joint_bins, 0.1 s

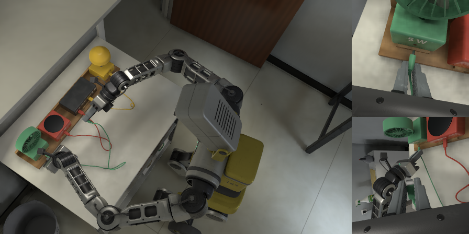R joints 77 26 -69 89 -99 50 -113, 561 46 221, 38 72 -57, 5 -64 -77, 15. L joints 72 33 -81 65 -119 51 -151, 670 214 37, 57 -10 -82, -17 -99 1, 10. Torso joints 330. Base. Camera 167 491 1516, 5 -42 -91, -93 -36 12

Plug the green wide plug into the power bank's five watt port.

128 128 128 128 128 128 128 0 128 127 128 127 128 128 127 1 128 128 128 128
